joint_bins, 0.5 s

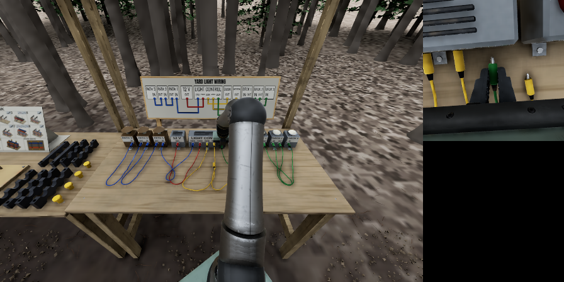R joints 40 39 10 91 -12 36 9, 568 -336 48, 22 -14 -97, -55 -84 0, 11. Torso joints 482. Head -33 39. Camera 5 104 665, 65 -42 -63, -54 -84 0

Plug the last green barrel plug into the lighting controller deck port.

127 129 127 127 127 120 129 1 128 128 128
